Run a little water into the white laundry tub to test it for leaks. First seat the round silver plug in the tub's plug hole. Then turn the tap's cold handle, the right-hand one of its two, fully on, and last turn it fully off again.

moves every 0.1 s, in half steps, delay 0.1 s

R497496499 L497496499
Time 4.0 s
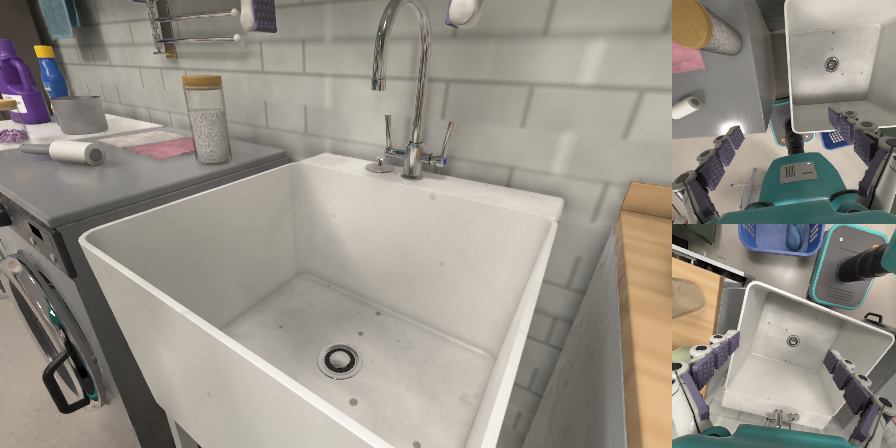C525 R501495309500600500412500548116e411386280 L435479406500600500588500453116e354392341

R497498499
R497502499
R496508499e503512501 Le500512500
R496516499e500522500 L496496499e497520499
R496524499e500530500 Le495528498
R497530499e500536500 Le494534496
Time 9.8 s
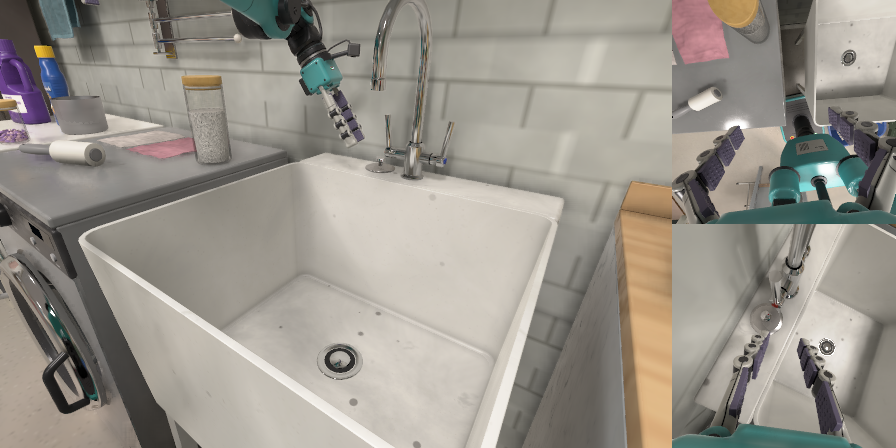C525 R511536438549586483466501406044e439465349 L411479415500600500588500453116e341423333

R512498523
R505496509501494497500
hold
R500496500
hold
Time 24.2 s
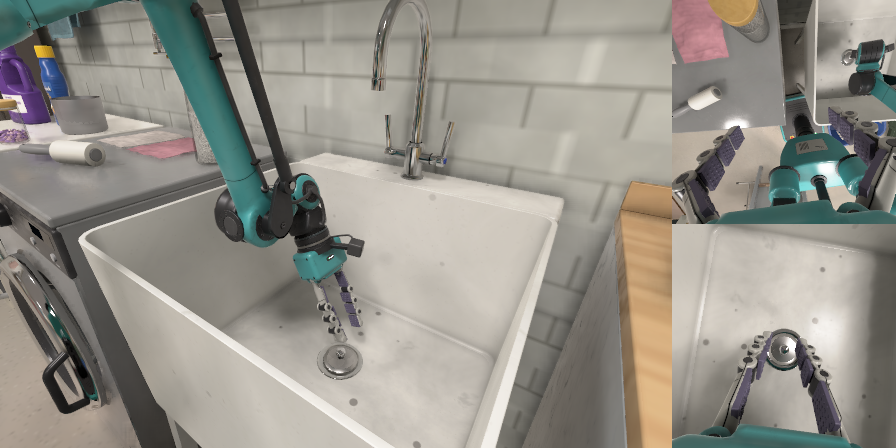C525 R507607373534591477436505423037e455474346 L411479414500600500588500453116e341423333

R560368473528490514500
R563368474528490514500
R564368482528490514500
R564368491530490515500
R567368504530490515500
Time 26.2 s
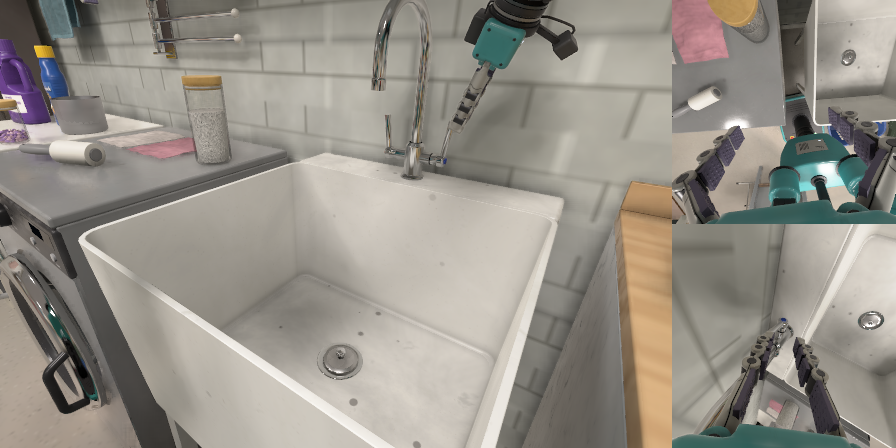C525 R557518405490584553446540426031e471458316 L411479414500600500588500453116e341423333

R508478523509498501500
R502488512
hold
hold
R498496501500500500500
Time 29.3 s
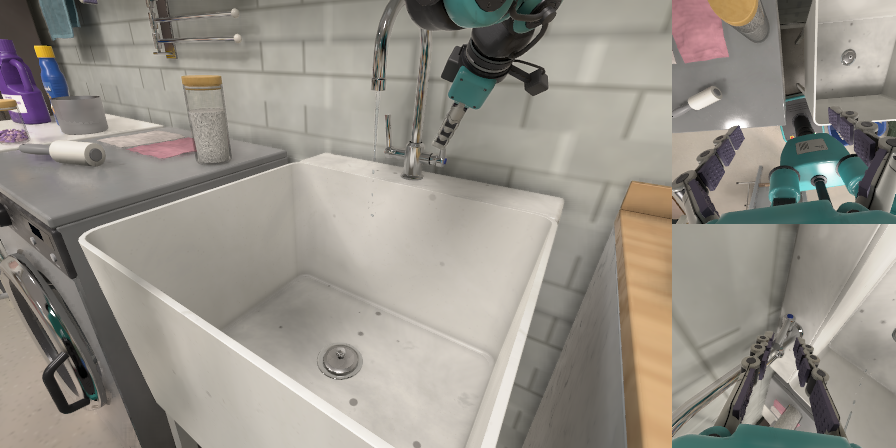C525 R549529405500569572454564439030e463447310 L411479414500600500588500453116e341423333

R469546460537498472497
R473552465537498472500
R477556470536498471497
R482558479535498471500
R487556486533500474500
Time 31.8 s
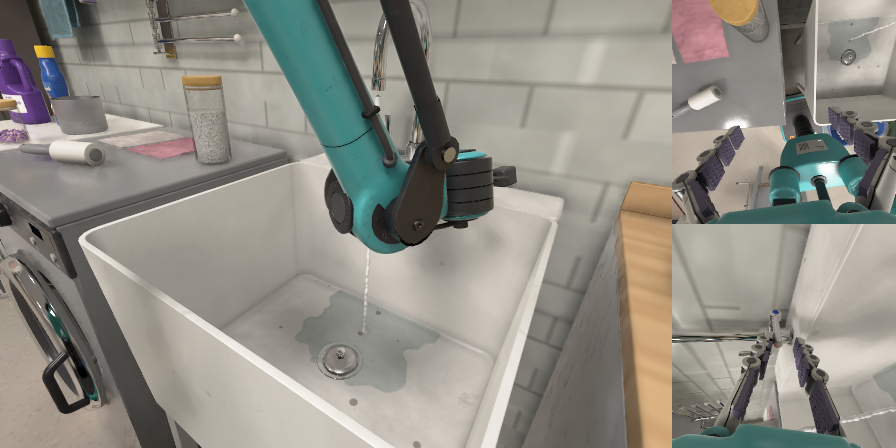C525 R544544399518524595483596479030e474458310 L411479414500600500588500453116e341423333

R505464509486498507500
R508444512487500506500
R507430514488500508500
R510426516486500509500
R514424523485500512500
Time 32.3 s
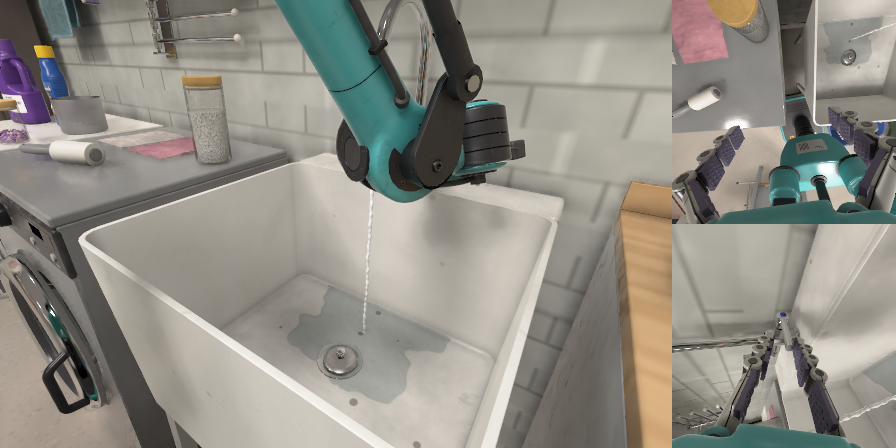C525 R545538400515535593478593469028e468451308 L411479414500600500588500453116e341423333

R519430531482500515500
R526436540480502515500
R531444548482502515500
R535452553484502514500
R539464558489502510500
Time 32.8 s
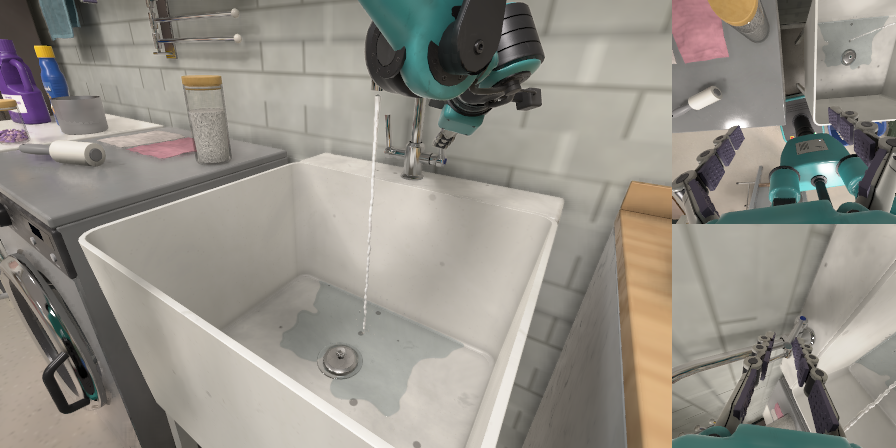C525 R550526407510551586468583454028e463446308 L411479414500600500588500453116e341423333

R540474560492502507500
R536486555
R529494547
R523498536
R517500530
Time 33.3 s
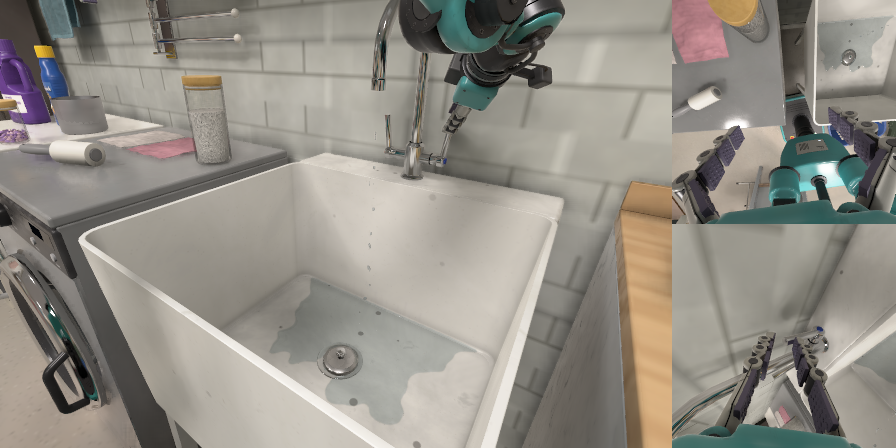C525 R555523413507556582465579449029e465450311 L411479414500600500588500453116e341423333

hold
R516500528 L501500504
R516502528507504496500
R516502528507504496506
hold
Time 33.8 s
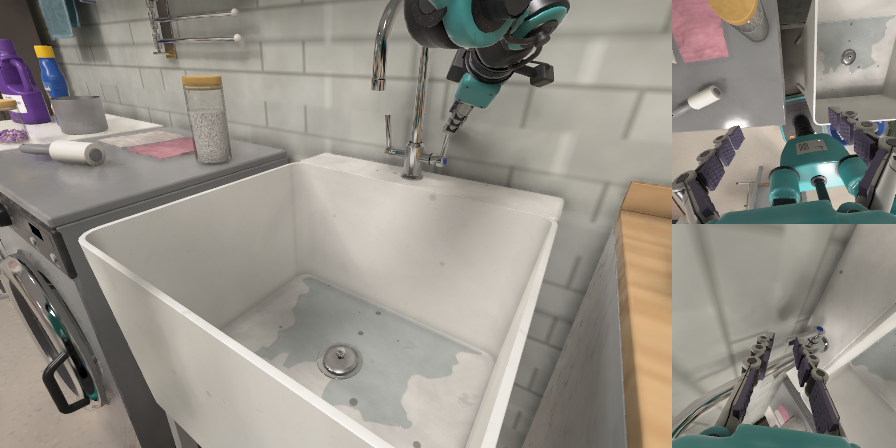C525 R556522414506558581464577448030e466451312 L411479414500600500588500453116e342423334

R514502529
hold
hold
R508498518507504496500 L499500504
R504494505505502496510
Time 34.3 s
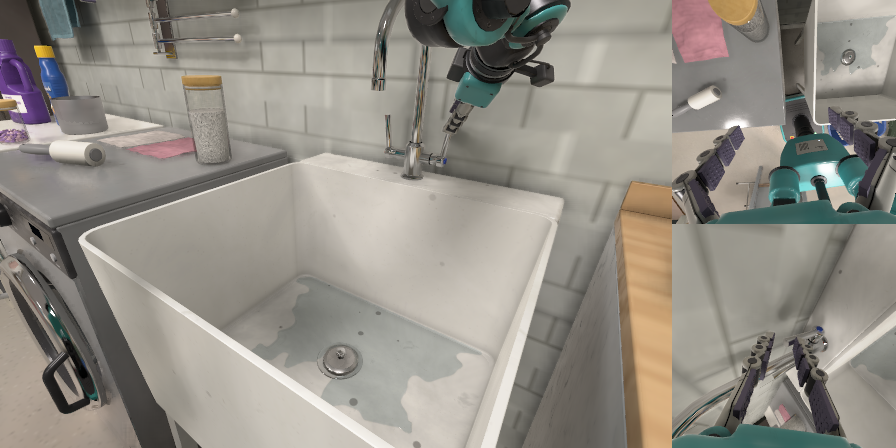C525 R556522414505558581464577447029e466451312 L411479414500600500588500453116e342423334

R498480482503500497508
R489464451501500497519
R472454412
R455450387502500499520 L493494492
R443462384
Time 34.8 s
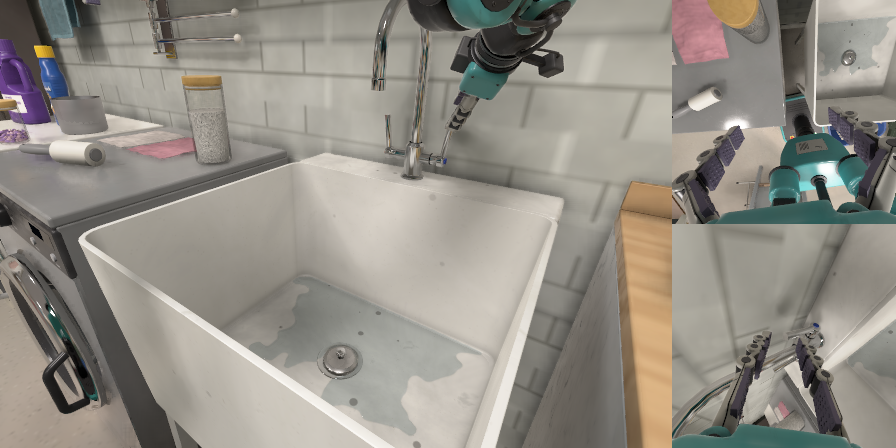C525 R554518407506558581464577447047e464447309 L411479415500600500588500453116e341423333

R443478395500500500503
R452488421
R463492447
R478494472
R489496487
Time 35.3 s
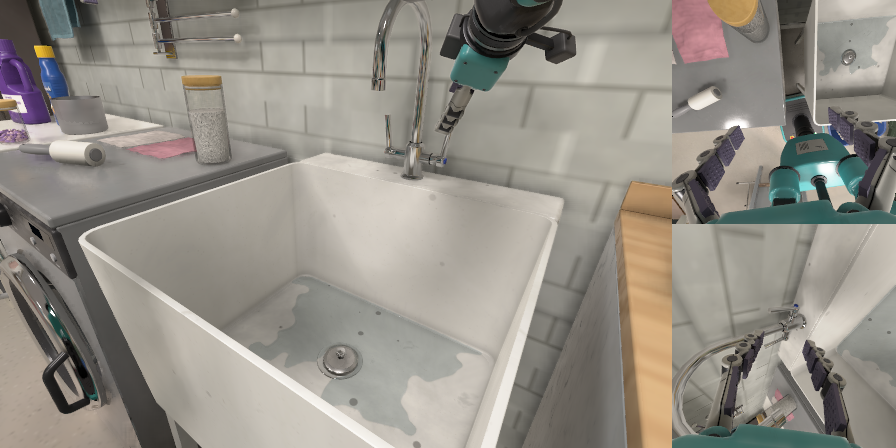C525 R545514389506558581464577448060e453435298 L411479414500600500588500453116e341423333

hold
R497496497500498500500
hold
hold
hold
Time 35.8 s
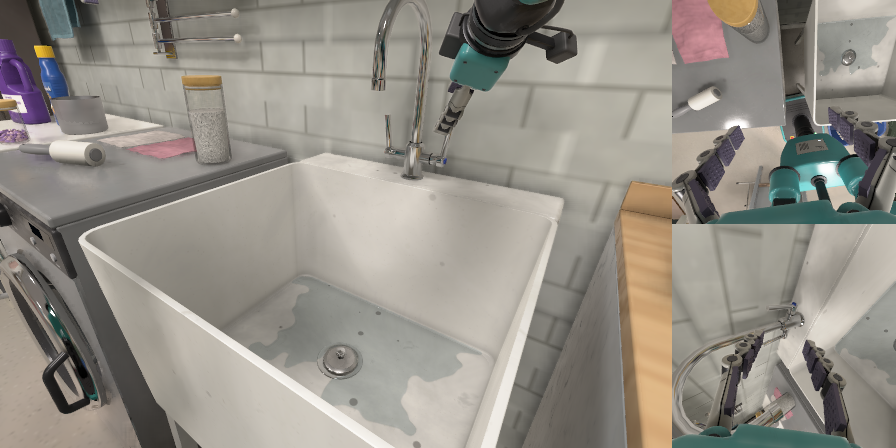C525 R544514388506558581464577448060e453435298 L411479414500600500588500453116e341423333

hold
hold
hold
hold
hold
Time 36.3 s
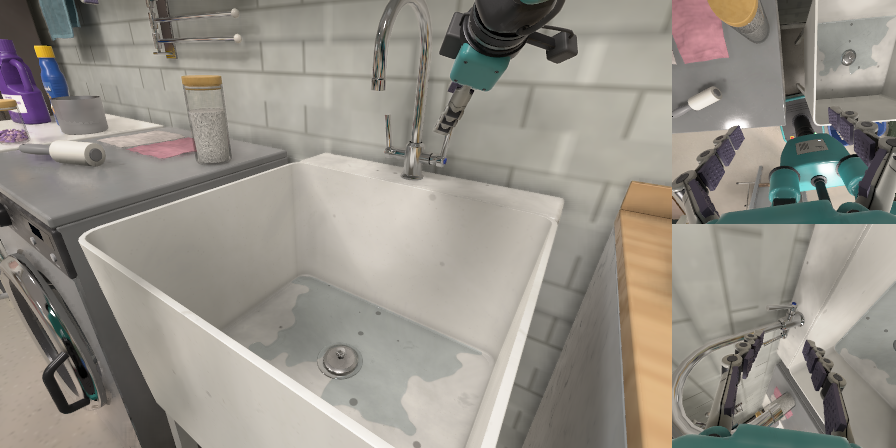C525 R544514388506558581464577448060e453435298 L411479414500600500588500453116e341423333

hold
hold
hold
hold
hold
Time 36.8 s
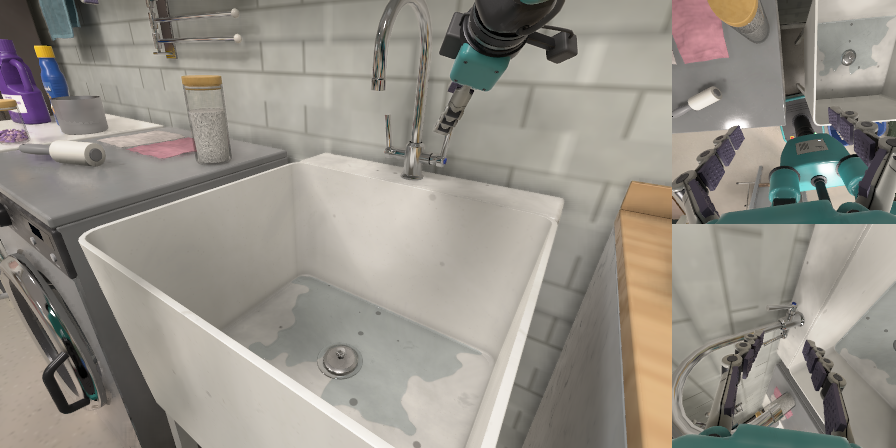C525 R544514388505558581464577448060e453435298 L411479414500600500588500453116e341423333

hold
hold
hold
hold
hold
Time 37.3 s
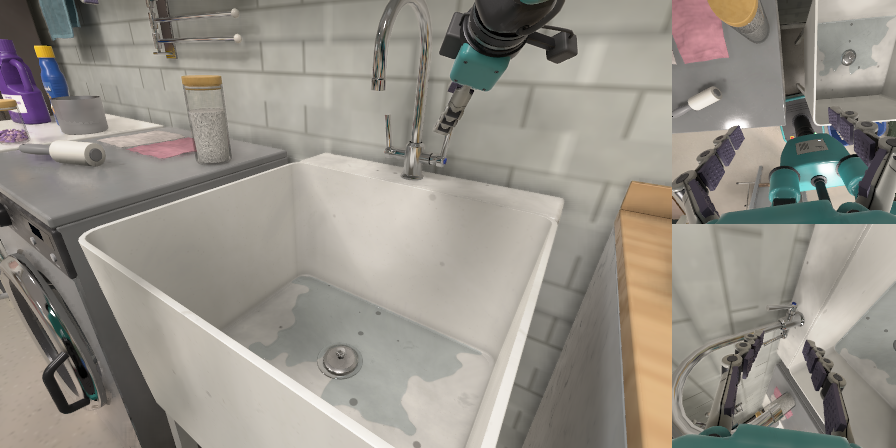C525 R544514388505558581464577448060e453435298 L411479414500600500588500453116e341423333

done
